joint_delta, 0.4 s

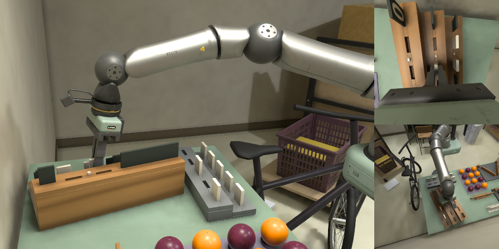R joints 33 71 50 47 134 -65 -10, 765 -184 92, 20 4 -98, 19 -98 0, 7. Torso joints 538. Camera 811 606 501, -30 -88 -37, -95 30 4

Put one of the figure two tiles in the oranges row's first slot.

R501500500503499503501513
